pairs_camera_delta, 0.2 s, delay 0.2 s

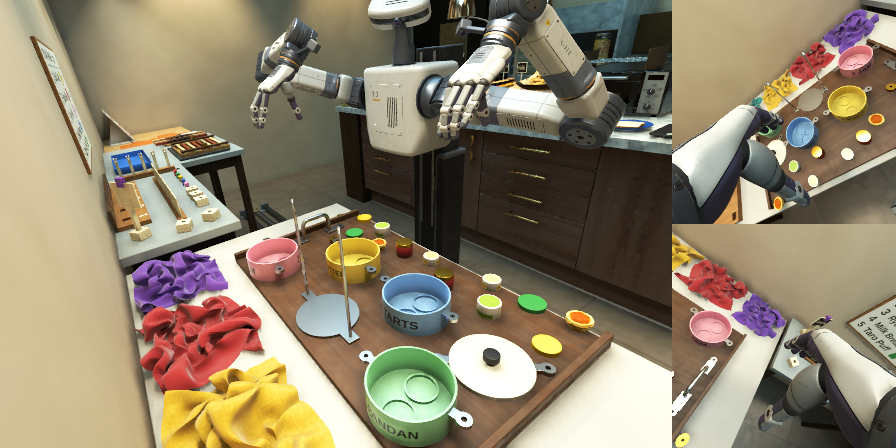R -154 -286 978, 11 90 43, -84 31 -44, 96, tips 15 -12 123, 21 106 124, 4 106 125, -13 107 122, -28 104 102. L 247 -187 681, 11 90 43, 84 -31 45, 96, tips 15 12 123, 21 -106 124, 4 -106 125, -13 -107 122, -28 -104 102. Base. Camera 488, -10 -90 -43

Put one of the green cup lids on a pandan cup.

R: position x=+2 y=+1 z=-3 rotation rx=+0.2 ry=-0.1 rz=+0.1 | L: position x=+2 y=+3 z=-2 rotation rx=+0.2 ry=-0.1 rz=+0.1 | base forward=-1 left=+81 turn_left=-3.7
